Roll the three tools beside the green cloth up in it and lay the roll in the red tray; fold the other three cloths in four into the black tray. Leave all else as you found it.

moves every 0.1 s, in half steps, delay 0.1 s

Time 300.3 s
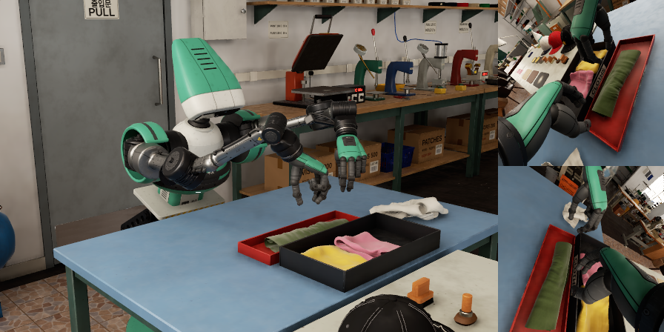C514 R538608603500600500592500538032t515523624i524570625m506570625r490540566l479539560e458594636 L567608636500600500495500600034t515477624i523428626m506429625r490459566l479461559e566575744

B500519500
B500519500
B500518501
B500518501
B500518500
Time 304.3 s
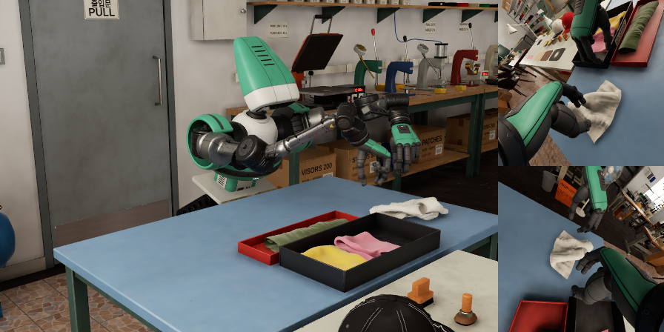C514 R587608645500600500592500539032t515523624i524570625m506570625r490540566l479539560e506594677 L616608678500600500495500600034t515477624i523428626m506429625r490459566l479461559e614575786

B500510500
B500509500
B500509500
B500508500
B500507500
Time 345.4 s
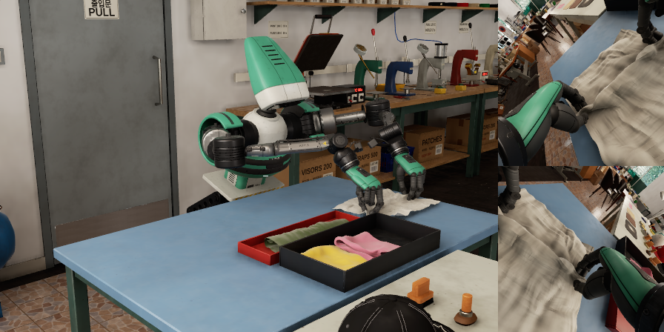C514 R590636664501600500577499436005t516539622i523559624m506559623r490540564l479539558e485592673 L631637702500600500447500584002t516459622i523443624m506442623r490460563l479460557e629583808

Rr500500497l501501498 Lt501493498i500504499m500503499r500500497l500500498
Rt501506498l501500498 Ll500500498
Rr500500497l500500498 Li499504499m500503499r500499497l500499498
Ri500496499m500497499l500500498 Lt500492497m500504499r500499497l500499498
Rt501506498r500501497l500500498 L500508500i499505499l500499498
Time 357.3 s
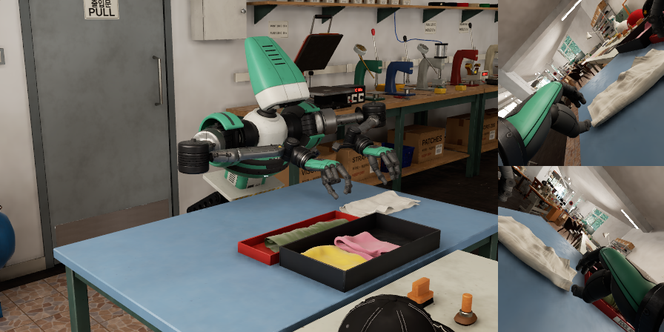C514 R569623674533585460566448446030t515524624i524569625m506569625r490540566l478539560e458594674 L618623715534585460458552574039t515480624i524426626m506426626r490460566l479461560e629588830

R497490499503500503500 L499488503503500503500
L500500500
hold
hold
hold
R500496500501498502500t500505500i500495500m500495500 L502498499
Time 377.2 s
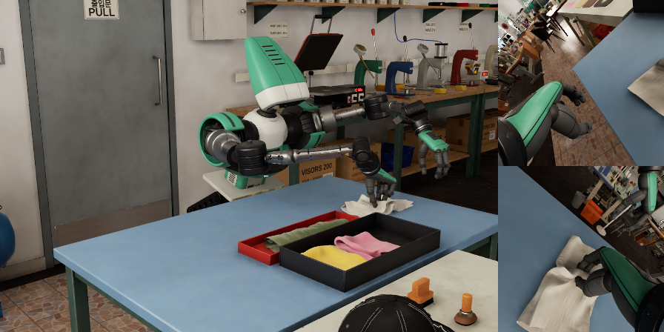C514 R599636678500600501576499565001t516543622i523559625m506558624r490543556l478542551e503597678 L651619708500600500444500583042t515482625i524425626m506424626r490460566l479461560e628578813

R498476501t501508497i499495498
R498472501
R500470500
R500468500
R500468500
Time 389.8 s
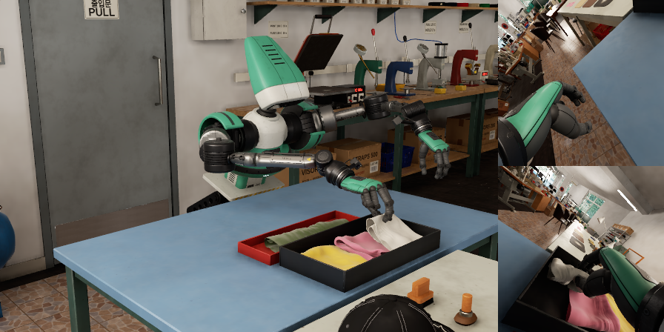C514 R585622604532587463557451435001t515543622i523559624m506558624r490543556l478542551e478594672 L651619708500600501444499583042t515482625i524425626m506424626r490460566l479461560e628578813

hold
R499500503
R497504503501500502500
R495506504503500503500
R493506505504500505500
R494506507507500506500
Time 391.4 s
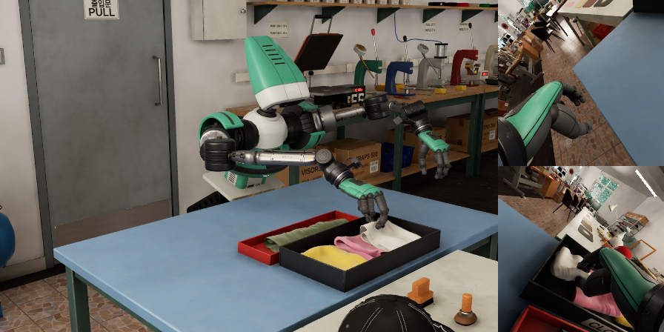C514 R581628608521594475562467429001t515543622i523559624m506558624r490543556l478542551e478593672 L651619708500600500444499583042t515482625i524425626m506424626r490460566l479461560e628578813

R495504504507500506500
R497502503506500504500
hold
R499500503
hold
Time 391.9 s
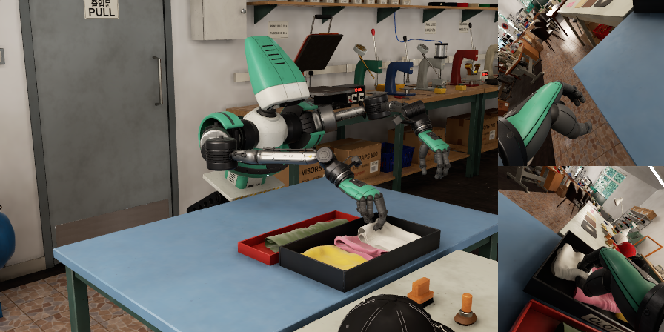C514 R581629609518596479563472428001t515543622i523559624m506558624r490543556l478542551e479593672 L651619708500600500444499583042t515482625i524425626m506424626r490460566l479461560e628578813

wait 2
Rt501504499i500497499m500497499r500499502l500499501
Rt500496501i500500501m500501500r500497504l501499503
R500498500t500488502i500504501m500505501r500499506l501497506
R500496500t500489502i500503501m500504501r500499508l501498507
Rt500488502i500506500m500506501
R498494501t500496501i500502500m500502500r500499503
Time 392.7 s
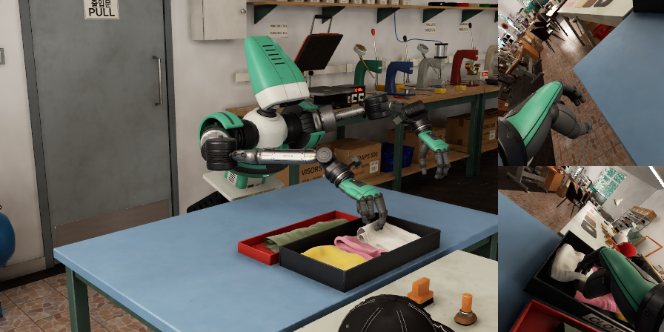C514 R581629609518596479563472428014t515533624i523562625m506562625r490541564l479539558e479593672 L651619708500600500444499583042t515482625i524425626m506424626r490460566l479461560e628578813

R498492501t500494500i500505500m500505500r500500501l500500501
R498490501t500499500i500501500m500501500
R499490503t500495500i500505500m500505500
R497488503t500498500i500502500m500502500
R497482503t500495500i500505500m500505500
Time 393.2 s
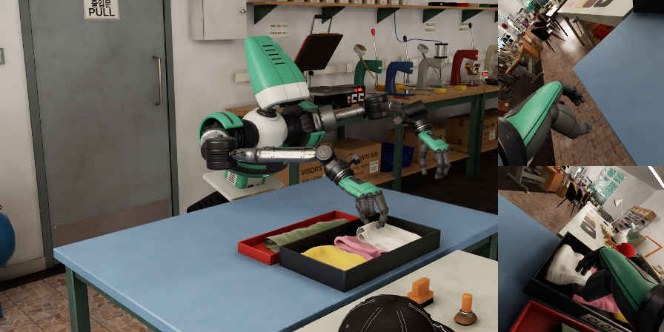C514 R580627609518596479563472428026t515526624i523568625m506568625r490540566l479539559e479592672 L651619708500600500444499583042t515482625i524425626m506424626r490460566l479461560e628578813

R496476502t500498500i500502500m500501500
R497468503t500496500i500504500m500504500
R497458503t500498500i500502500m500502500e500480500
R498448505t500496500i500503500m500504500e501474502
R495444504i500502500e501476502
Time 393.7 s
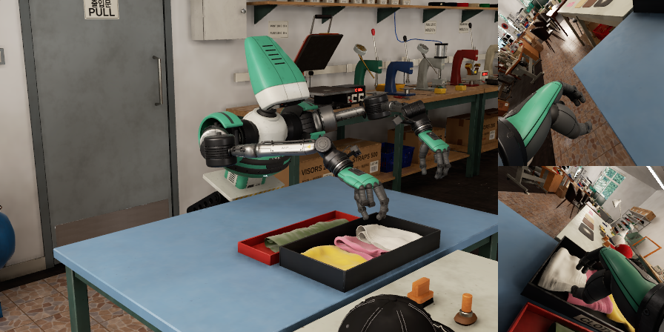C514 R580619610518596479563472428035t515522624i523572625m506572625r490540566l479539559e479588673 L651619708500600500444499583042t515482625i524425626m506424626r490460566l479461560e628578813

R497456503t500498500
hold
hold
R500500500
Rt500498500i500502500m500502500
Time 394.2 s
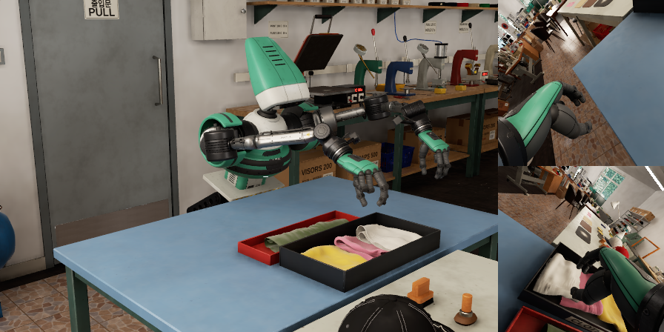C514 R579612610518596479563472428040t515519624i523574625m506575625r490540566l479539559e479586673 L651619708500600500444499583042t515482625i524425626m506424626r490460566l479461560e628578813

R497492503497500499500t500492500i500508500m500507500
R496482506494500496500m500507500
R492470512489500490500
R490462517485500487500t500499500i500501500m500501500
R488458523485500485500t500495500i500505500m500505500
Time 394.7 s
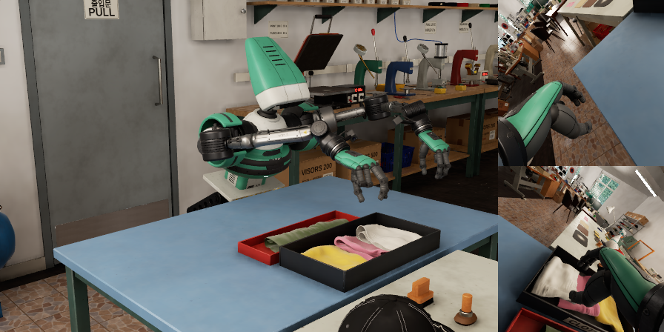C514 R578607612524593472561463430054t515512624i523582625m506582625r490540566l479539559e473586673 L651619708500600500444499583042t515482625i524425626m506424626r490460566l479461560e628578813

R487460525485500485500t500492500i500508500m500508500
R485462531485500485500
R482464534483500486500
R478466538483500486500e455498507
R477470541485500487500
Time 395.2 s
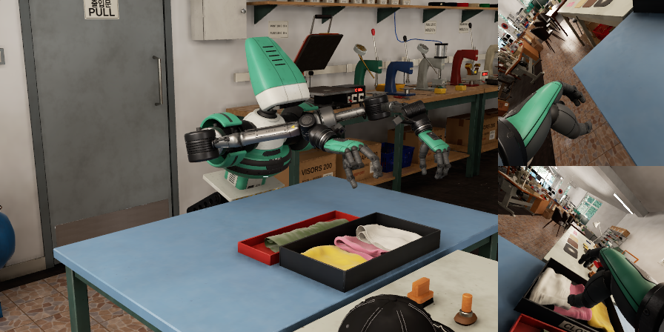C514 R575597620535584459555446437070t515504624i524589625m506589625r490540566l479539559e462586673 L651619708500600501444499583042t515482625i524425626m506424626r490460566l479461560e628578813

R479474538489500490500
R486486528492500492500
R493492514
hold
hold
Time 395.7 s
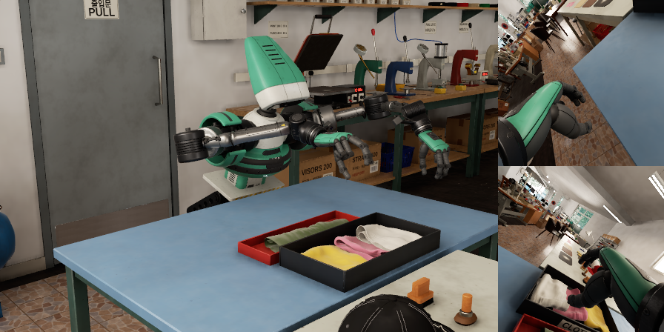C514 R572593625540579454552439440070t515504624i524589625m506589625r490540566l479539559e456587675 L651619708500600501444499583042t515482625i524425626m506424626r490460566l479461560e628578813

hold
hold
hold
hold
hold
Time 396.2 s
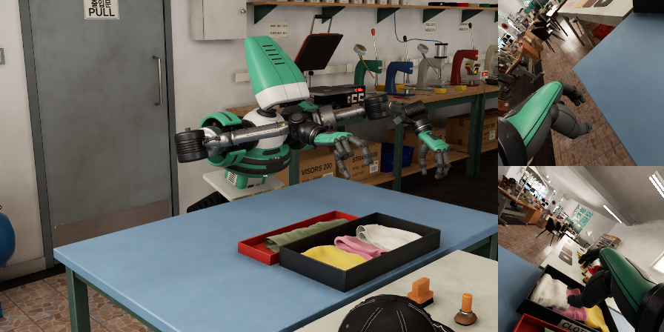C514 R572593625540579454552439440070t515504624i524589625m506589625r490540566l479539559e456587674 L651619708500600500444500583042t515482625i524425626m506424626r490460566l479461560e628578813

hold
hold
hold
hold
hold
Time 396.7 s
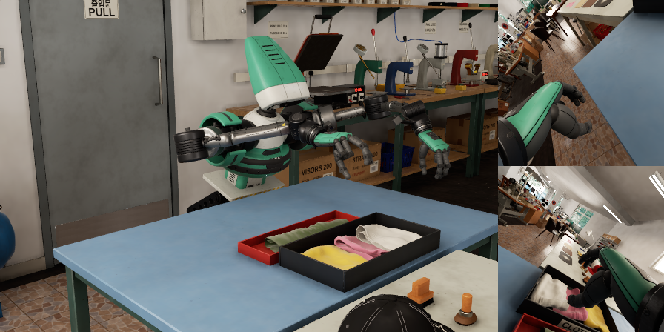C514 R572593625540579454552439440070t515504624i524589625m506589625r490540566l479539559e456587674 L651619708500600500444500583042t515482625i524425626m506424626r490460566l479461560e628578813

done
